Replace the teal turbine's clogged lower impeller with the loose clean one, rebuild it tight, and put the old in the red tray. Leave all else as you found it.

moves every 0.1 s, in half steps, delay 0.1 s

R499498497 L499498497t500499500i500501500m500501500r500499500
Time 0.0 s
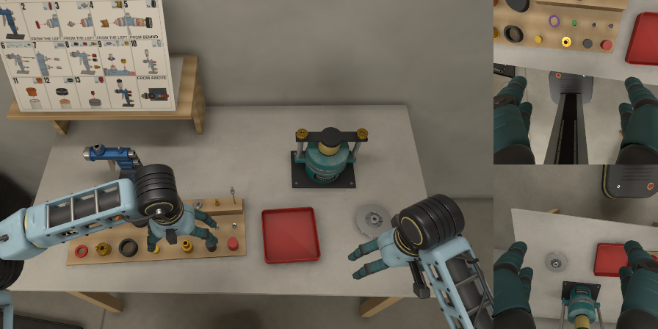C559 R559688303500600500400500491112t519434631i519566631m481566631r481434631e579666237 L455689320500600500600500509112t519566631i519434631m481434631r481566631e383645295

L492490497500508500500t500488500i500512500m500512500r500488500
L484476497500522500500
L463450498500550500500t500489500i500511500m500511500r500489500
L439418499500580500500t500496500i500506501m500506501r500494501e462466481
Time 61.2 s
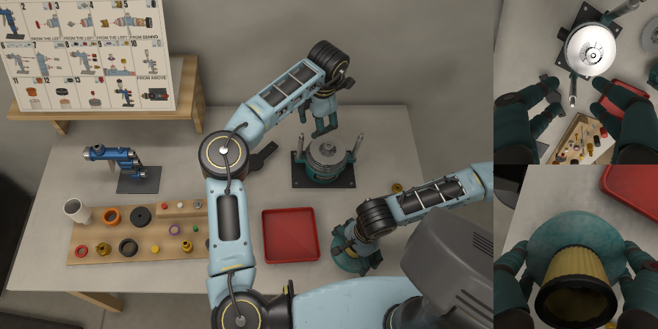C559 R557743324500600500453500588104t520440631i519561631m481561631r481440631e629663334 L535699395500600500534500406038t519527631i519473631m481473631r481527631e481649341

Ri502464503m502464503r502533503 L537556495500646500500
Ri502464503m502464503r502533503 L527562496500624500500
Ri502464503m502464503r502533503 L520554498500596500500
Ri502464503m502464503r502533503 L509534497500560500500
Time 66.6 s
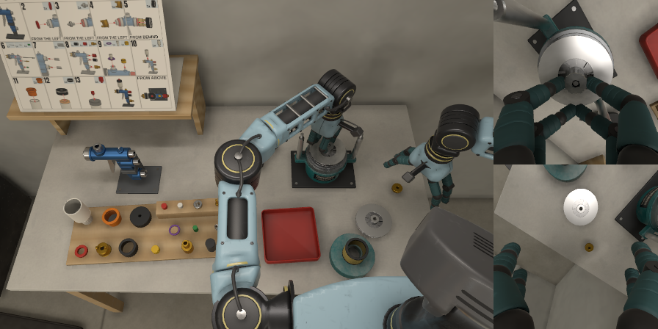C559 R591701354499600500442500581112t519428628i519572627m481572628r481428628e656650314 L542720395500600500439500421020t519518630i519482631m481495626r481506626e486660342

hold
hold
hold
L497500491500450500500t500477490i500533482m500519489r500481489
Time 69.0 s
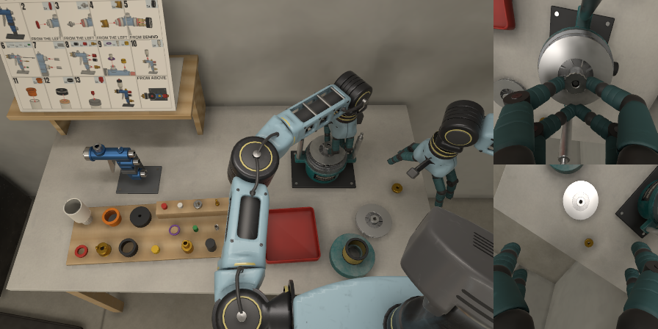C559 R592701355500600500442500581112t519428628i519572627m481572628r481428628e656650314 L550720393500600500478500598020t519518630i519482631m481495626r481505626e493657342

L480498517502332501500e508494501
L477498511500332500500e500496500
L475498506501332498500e489492501
L472500501501332498500
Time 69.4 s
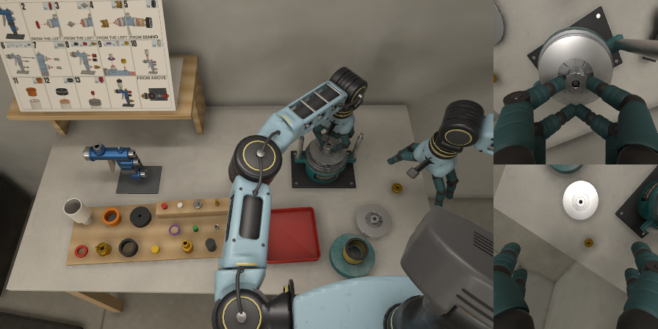C559 R592701355500600500442500581112t519428628i519572627m481572628r481428628e656650314 L548719396500600500410500545020t519518630i519482631m481495626r481505626e494656342

L474498496500350500500t500480491i500531483m500519488r500481488
L488498492500432500500t500493498i500512496m500507497r500493497
L502500486500526500500t500501500i500499500m500499500r500501500
L512500483500604500500t500503500i500497500m500497500r500503500
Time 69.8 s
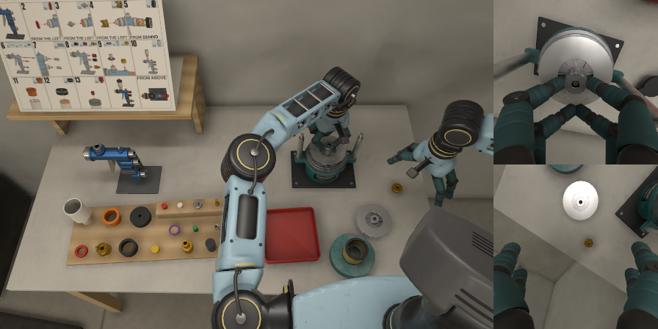C559 R592701355500600500442500581112t519428628i519572627m481572628r481428628e656650314 L545719397500600500401500484022t519519631i519480631m481494627r481506627e491654342

L514500477500646500500t500505500i500496500m500495500r500505500
L511498480502662501500t500507500i500494499m500487502r500512502
L507498485502666501500t500504500i500496500m500486503r500514503
L506500489502666501500i500498500m500487503r500513503
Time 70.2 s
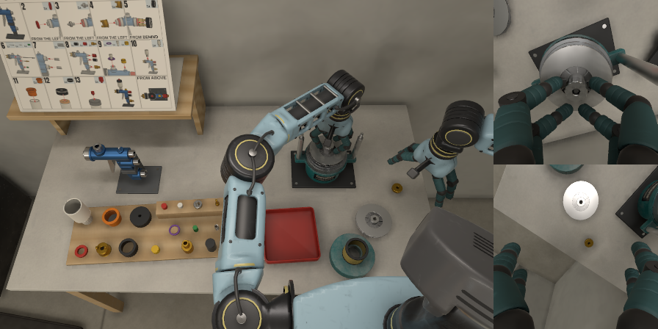C559 R592701355500600500442500581112t519428628i519572627m481572628r481428628e656650314 L547719394500600500420500559034t519525631i519475631m481484629r481516628e490655342

L504500489500668500500m500492502r500508502
L502498486500668500500r500505502
L501498485500668500500m500497501
L498498487500666500500t500500501
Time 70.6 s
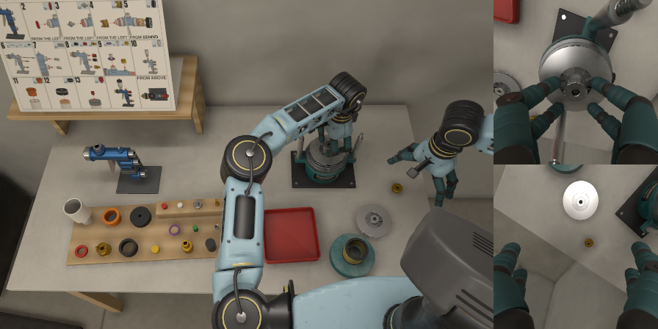C559 R592701355500600500442500581112t519428628i519572627m481572628r481428628e656650314 L548719392500600500495500600034t519525630i519475631m481476631r481524631e489656342

L496500488502666501500
L493500489502666501500
L491498489502668501500
L488498492500668500500
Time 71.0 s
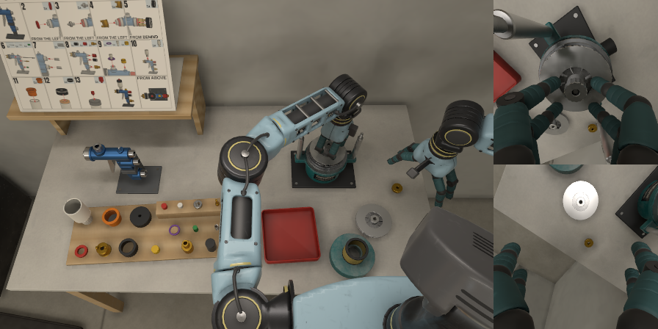C559 R592701355500600500442500581112t519428628i519572627m481572628r481428628e656650314 L547720391500600500566500575034t519525631i519475631m481475631r481525631e488657342

L487498494500668500500
L487500496500666500500
L488500498500666500500
L487500500500666500500
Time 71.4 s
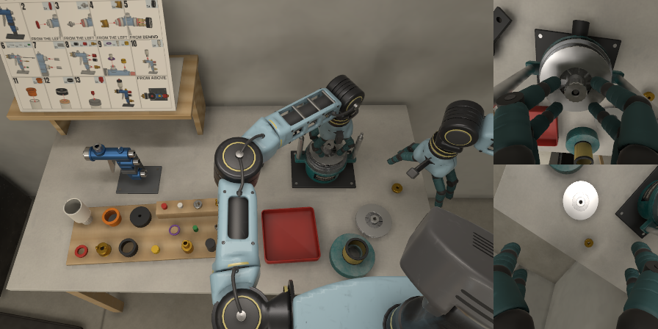C559 R592701355500600500442500581112t519428628i519572627m481572628r481428628e656650314 L546720390500600500599500485034t519525631i519475631m481475631r481525631e486658342

L489498503500668500500
L490498505500668500500
L492498506500668500500
L489498509502668501500
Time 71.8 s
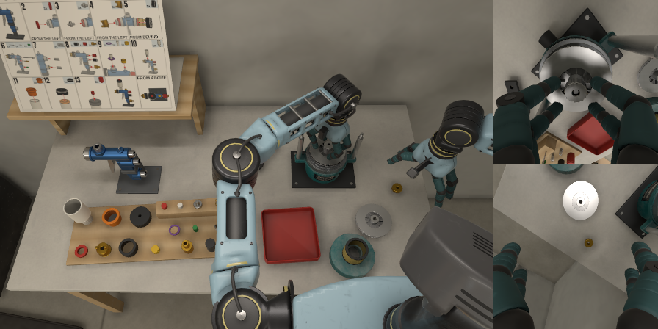C559 R592701355500600500442500581112t519428628i519572627m481572628r481428628e656650314 L544719391500600500551500414034t519525631i519475631m481475631r481525631e485659342

L486498510502666501500
L484498516500666500500
L487498519500658500500t500493500i500505500m500506500r500494500
L493500515500618500500t500496499i500503499m500504499r500496499
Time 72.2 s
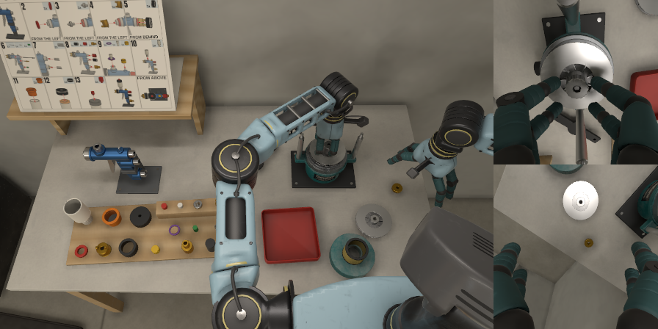C559 R592701355500600500442500581112t519428628i519572627m481572628r481428628e656650314 L542719394500600500466500406032t519524632i519475631m481476631r481524631e485660342

L495500509500570500500t500488496i500517495m500517495r500483494
Lt500499499i500504500m500505500r500495500
Lt500501500i500497501
Lm500500502r500501502
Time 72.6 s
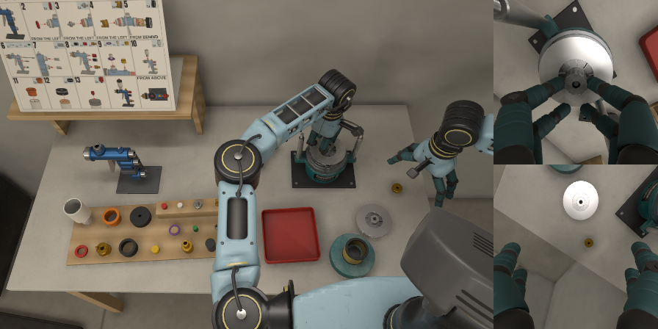C559 R592701355500600500442500581112t519428628i519572627m481572628r481428628e656650314 L542719395500600500440500420024t519520630i519480630m481486629r481514629e486660342

Lt500493498i500511497m500509497r500491497
Lt500482493i500528488m500524488r500476488
Lt500474488i500539478m500534478r500466478
Lt500475488m500527482r500473482
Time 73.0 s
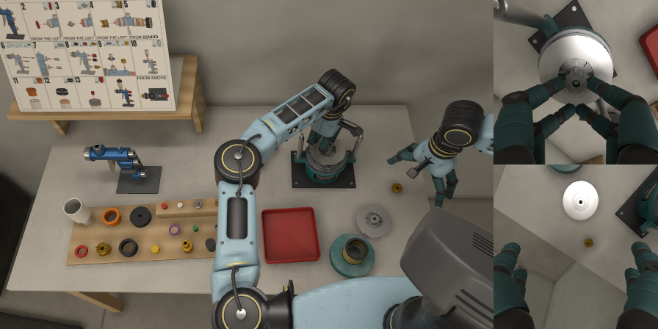C559 R592701355500600500442500581112t519428628i519572627m481572628r481428628e656650314 L542720395500600500439500420020t519519630i519482630m481495626r481505626e486660342

Lt500474488i500537478
hold
Lt500475488
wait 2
L497498491500452500500t500477490i500535481m500522486r500478486e496494499
L493498483500402500500t500479491i500533483m500520488r500480488e484490497
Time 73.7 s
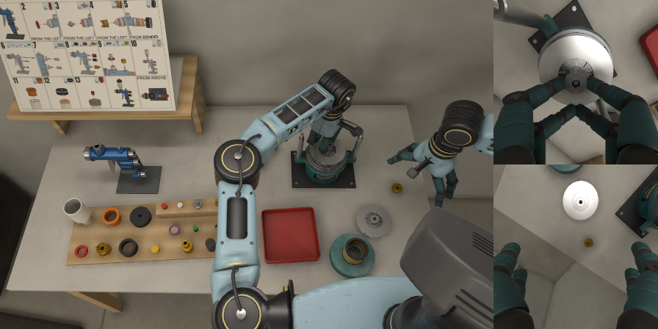C559 R592701355500600500442500581112t519428628i519572627m481572628r481428628e656650314 L542720395500600500440500420020t519518630i519482630m481495626r481505626e486660342

L494498475500360500500i500531484m500519489r500481489
L497498472500342500500t500480492i500530485m500518489r500482489
L503498472500336500500t500481492i500529485
L507498473501334498500i500529486m500517490r500483490
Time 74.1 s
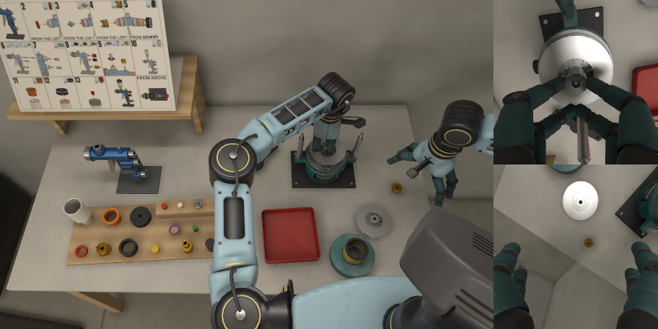C559 R592701355500600500442500581112t519428628i519572627m481572628r481428628e656650314 L541720392500600500504500400020t519518630i519482630m481495627r481505627e482659342

L513498475501332498500i500528486
L518498478501332498500
L522498484500332500500t500482493m500516491r500484491
L525498489498332499500
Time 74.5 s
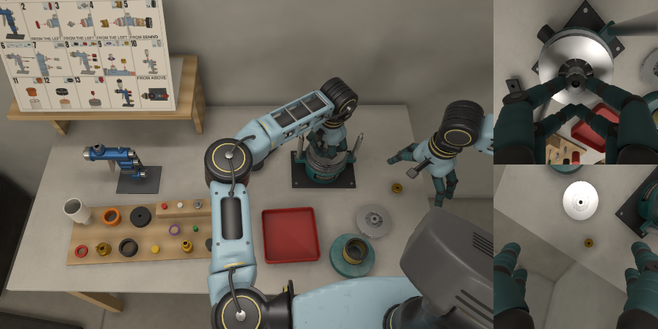C559 R592701355500600500442500581112t519428628i519572627m481572628r481428628e656650314 L543719389500600501573500431020t519518630i519482630m481495627r481505627e482658342

L525498496500332500500i500528487e525492500
L525498500501332498500e527490501
L523498506501332498500
L522498511501332498500
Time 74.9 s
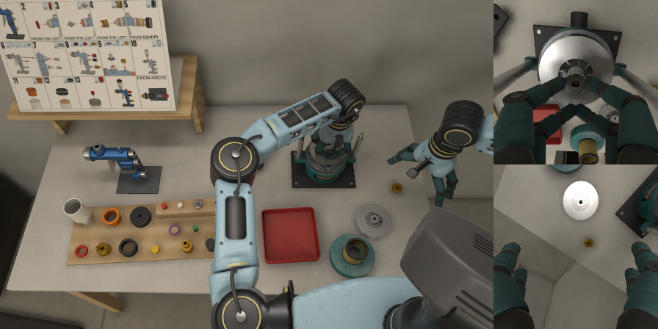C559 R592701355500600500442500581112t519428628i519572627m481572628r481428628e656650314 L547719387500600500597500524020t518518630i519482630m481495627r481505627e486657342

L518498516500332500500
L515498520500334500500
L507498523500334500500
L503498524500334500500
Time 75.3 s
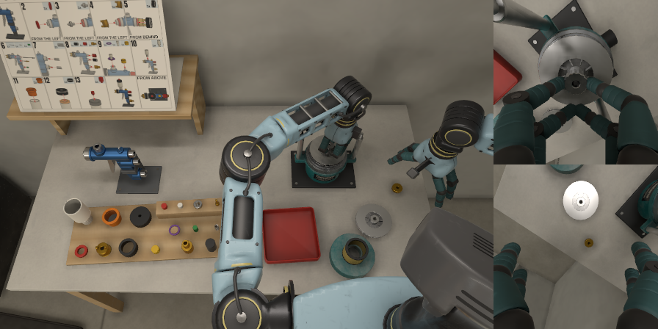C559 R592701355500600500442500581112t519428628i519572627m481572628r481428628e656650314 L550719390500600500552500585020t518518630i519482630m481495627r481505627e490657342

L496498524502332501500
L491498522502332501500
L485498520502332501500
L480498517501332498500
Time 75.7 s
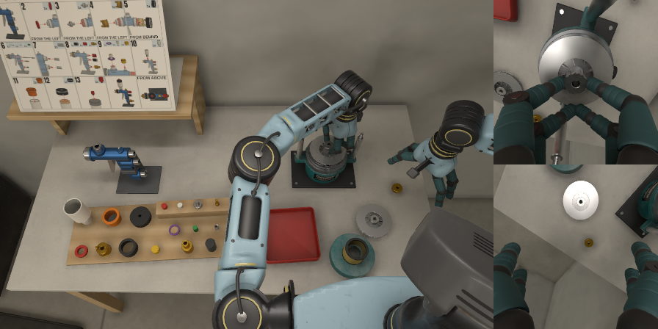C559 R592701355500600500442500581112t519428628i519572627m481572628r481428628e656650314 L550719394500600500457500590020t518518630i519482631m481495627r481505627e494657342

L477498513501334498500
L474498508500334500500
L472498501500334500500
L474498496500348500500t500487496i500522491m500512494r500488494
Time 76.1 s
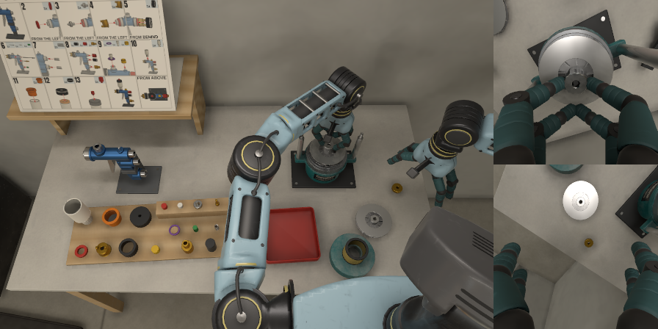C559 R592701355500600500442500581112t519428628i519572627m481572628r481428628e656650314 L547719397500600500406500535020t518518630i519481631m481495627r481505627e493656342

L486498491500430500500t500495499i500508498m500504498r500496498
L502498486500526500500t500501500i500499500m500499500r500501500
L510498482500606500500t500503500i500497500m500497500r500503500
L513498479500646500500t500505500i500496500m500495500r500505500
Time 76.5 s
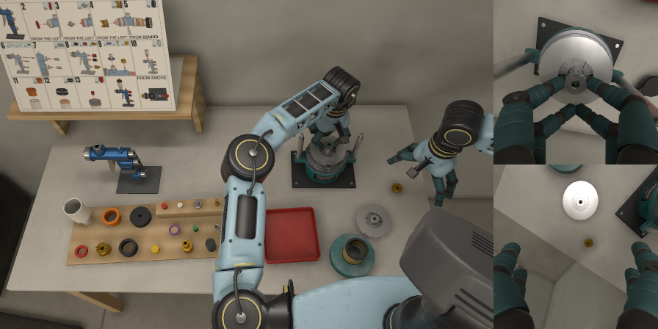C559 R592701355500600500442500581112t519428628i519572627m481572628r481428628e656650314 L545719397500600500401500484023t518519630i519480631m481494627r481507627e491655342

L511498480502662501500t500507500i500494500m500487502r500513502
L509498484500666500500t500503501i500497500m500486503r500514503
L506500487500666500500m500487503r500512503
L504500489500666500500r500508502
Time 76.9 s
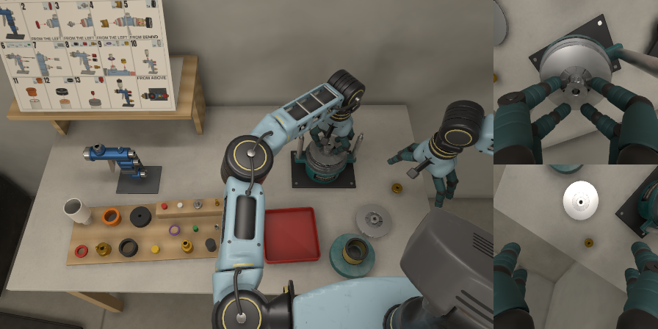C559 R592701355500600500442500581112t519428628i519572627m481572628r481428628e656650314 L547719394500600500427500568034t518525631i519475631m481482629r481519629e490656342

L502500486500666500500m500495501
L500498487502668501500e496500501
L496498486502668501500t500501500e495498503
L496498488500668500500r500501500
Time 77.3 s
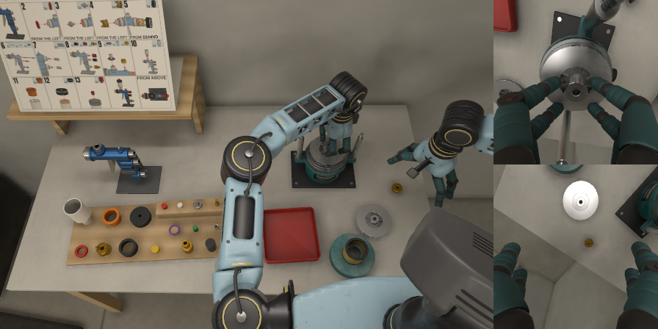C559 R592701355500600500442500581112t519428628i519572627m481572628r481428628e656650314 L548719392500600500495500600033t518524631i519475631m481476631r481524631e490657342

L493500489500666500500
L491500489500666500500
L488498492500666500500
L487498494500668500500
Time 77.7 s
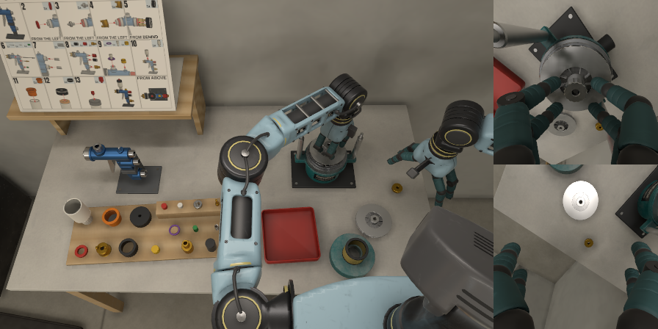C559 R592701355500600500442500581112t519428628i519572627m481572628r481428628e656649314 L547719391500600500581500559034t518525631i519475631m481475631r481525631e487657342

L487498496500668500500
L488500498500668500500
L487500500500668500500
L489500503500666500500
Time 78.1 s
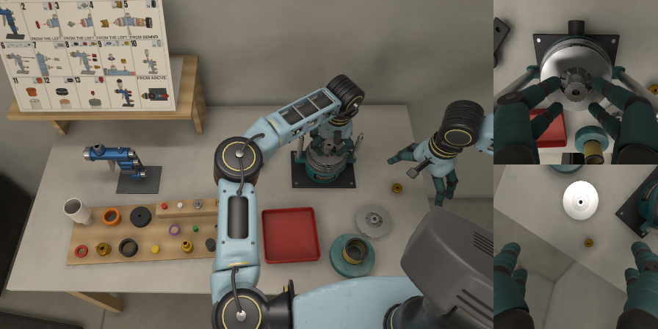C559 R592701355500600500442500581112t519428628i519572627m481572628r481428628e657649314 L545719390500600500597500474034t518525631i519475631m481475631r481525631e485658342

L490498505500666500500
L492498506500666500500
L489498509500668500500
L486498510500668500500
